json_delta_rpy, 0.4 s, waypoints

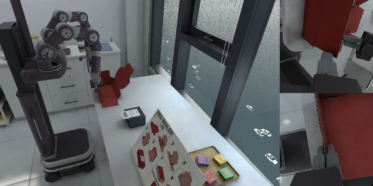R 341 -28 45, 3 50 -87, 100 -3 2, 7. L 344 133 126, 1 -71 -71, 0 -71 71, 0. Base. Camera 226 -1389 838, 29 80 -53, 94 -33 1

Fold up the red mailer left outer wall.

{"right": {"position": {"x": 0.6, "y": 0.7, "z": 0.7}, "rotation": {"roll": 0.2, "pitch": 0.1, "yaw": -0.1}, "grip": 0.00}, "left": {"position": {"x": -31.0, "y": -8.8, "z": 2.4}, "rotation": {"roll": 5.0, "pitch": -12.7, "yaw": -18.7}, "grip": 0.37}, "base": {"forward": 0.3, "left": 0.5, "turn_left": 0.0}}
